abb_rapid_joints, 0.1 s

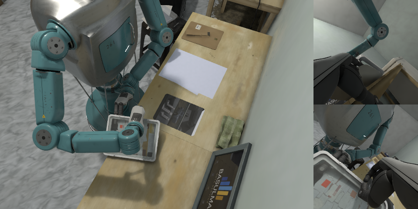R joints 41 47 -35 101 108 -89 -77, 389 -188 79, -12 27 -96, -37 88 29, 0, tips 18 36 106, 19 53 108, 7 45 62. L joints 39 4 -103 82 82 43 -52, 297 -228 11, 41 -79 -46, -21 40 -89, 72, tips 15 12 123, 15 -106 124, 6 -43 75. Torso joints 235. Camera 683 -482 942, -27 40 -88, 83 56 -1
T_ROB_R: MoveAbsJ [40.9,47.3,-34.6,100.9,108.1,-88.8,-77.2], vmax, fine, tool0;
T_ROB_R: g_MoveTo 0.0;
T_ROB_R: Set_thumb [18.3,35.9,106.4];
T_ROB_R: Set_index [18.9,53.5,108.3];
T_ROB_R: Set_middle [6.6,45.4,62.4];
T_ROB_L: MoveAbsJ [39.0,4.1,-103.5,82.3,81.6,42.8,-51.9], vmax, fine, tool0;
T_ROB_L: g_MoveTo 71.8;
T_ROB_L: Set_thumb [15.2,12.3,122.8];
T_ROB_L: Set_index [15.1,-105.7,123.7];
T_ROB_L: Set_middle [6.0,-43.3,74.7];
Set_torso [234.6];

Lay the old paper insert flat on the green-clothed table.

T_ROB_R: g_MoveTo 0.1;
T_ROB_R: Set_thumb [19.3,45.4,100.9];
T_ROB_R: Set_index [20.6,45.1,103.3];
T_ROB_R: Set_middle [6.6,45.4,62.3];
T_ROB_L: MoveAbsJ [39.4,3.8,-103.9,80.4,80.5,43.4,-49.5], vmax, fine, tool0;
T_ROB_L: g_MoveTo 72.1;
T_ROB_L: Set_thumb [15.3,12.3,122.8];
T_ROB_L: Set_index [15.0,-106.5,123.5];
T_ROB_L: Set_middle [6.0,-43.3,74.9];
